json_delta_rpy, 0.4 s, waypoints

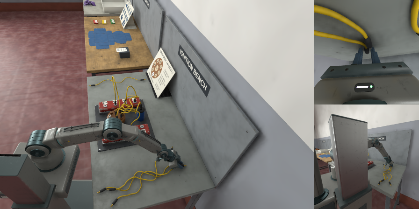R 102 -796 16, -2 -66 -75, 100 -2 0, 24. Base. Camera -518 -511 1210, 70 -8 -71, -3 -100 9

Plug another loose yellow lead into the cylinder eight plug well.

{"arm": {"position": {"x": -0.2, "y": -2.4, "z": 0.8}}, "base": {"forward": 0.0, "left": -0.1, "turn_left": 0.0}}
